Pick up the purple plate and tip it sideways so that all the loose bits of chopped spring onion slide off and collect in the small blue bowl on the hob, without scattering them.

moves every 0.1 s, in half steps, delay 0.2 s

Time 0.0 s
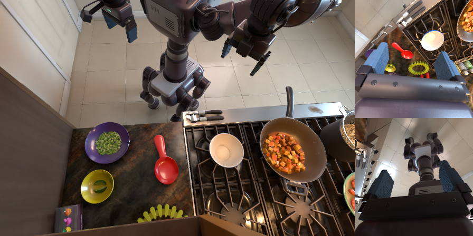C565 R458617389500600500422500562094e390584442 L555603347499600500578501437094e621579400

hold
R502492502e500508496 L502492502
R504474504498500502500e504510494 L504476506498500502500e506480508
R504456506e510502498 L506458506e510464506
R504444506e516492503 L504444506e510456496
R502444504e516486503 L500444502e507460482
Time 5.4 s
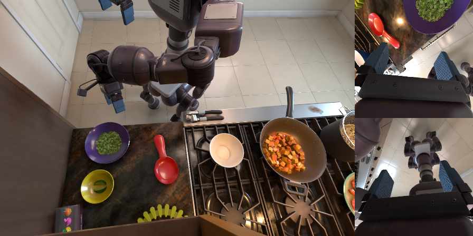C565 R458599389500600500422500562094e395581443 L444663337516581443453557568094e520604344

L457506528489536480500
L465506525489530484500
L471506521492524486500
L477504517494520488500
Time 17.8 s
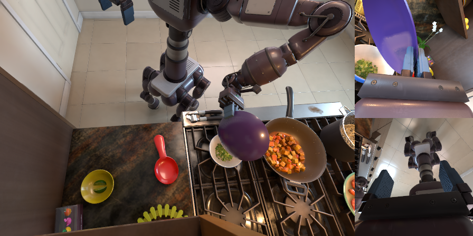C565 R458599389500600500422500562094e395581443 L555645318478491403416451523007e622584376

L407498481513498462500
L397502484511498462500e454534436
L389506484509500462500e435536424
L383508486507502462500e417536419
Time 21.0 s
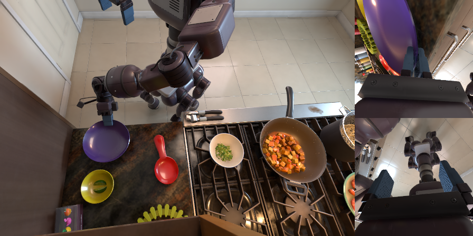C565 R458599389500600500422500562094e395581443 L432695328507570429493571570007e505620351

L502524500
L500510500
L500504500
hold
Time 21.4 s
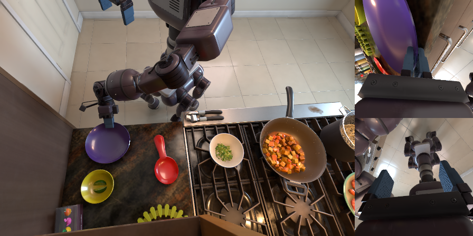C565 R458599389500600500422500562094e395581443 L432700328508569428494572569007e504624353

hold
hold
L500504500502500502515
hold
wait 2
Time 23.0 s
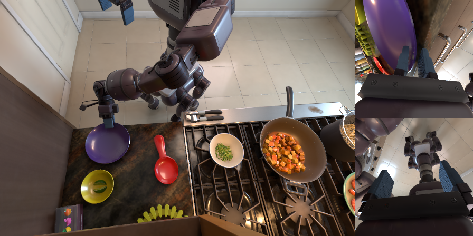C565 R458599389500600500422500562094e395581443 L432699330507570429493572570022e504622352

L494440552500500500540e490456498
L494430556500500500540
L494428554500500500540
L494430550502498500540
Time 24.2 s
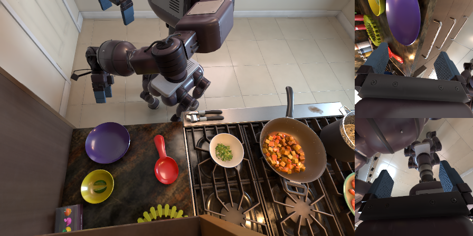C565 R458599389500600500422500562094e395581443 L430674350507570429493571570094e501607353

hold
hold
hold
hold
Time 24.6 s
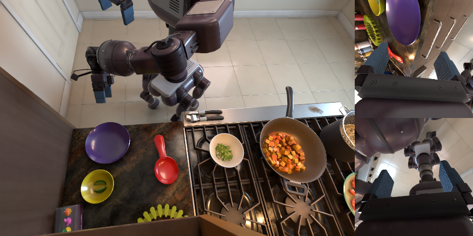C565 R458599389500600500422500562094e395581443 L430674350507570429493571570094e501607353

hold
hold
hold
hold
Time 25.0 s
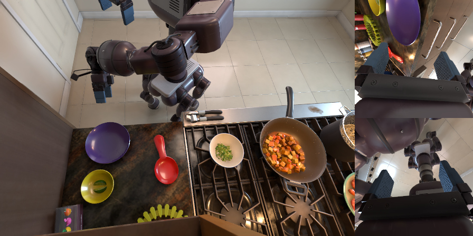C565 R458599389500600500422500562094e395581443 L430674350507570429493571570094e501607353

done
